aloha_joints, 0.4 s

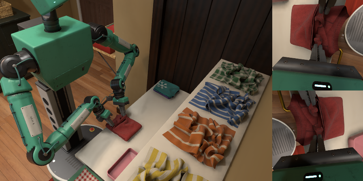R joints 39 18 -95 119 7 -85 7, 349 67 824, 45 26 -85, 88 0 47, 3. L joints 4 53 -57 134 9 -64 -22, 350 176 820, 45 -25 -86, -88 1 -47, 3. Torso joints 724. Base. Camera 950 -490 1812, -45 60 -66, 78 62 3
[0.065, 0.930, -0.989, 2.337, 0.158, -1.109, -0.387, 0.03, 0.672, 0.312, -1.662, 2.079, 0.128, -1.488, 0.115, 0.03, 0.724, 0.000, 0.000, 0.000]

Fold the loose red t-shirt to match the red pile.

[0.041, 0.936, -0.995, 2.348, 0.129, -1.106, -0.375, 0.05, 0.658, 0.309, -1.674, 2.089, 0.108, -1.501, 0.124, 0.05, 0.724, 0.000, 0.000, 0.000]
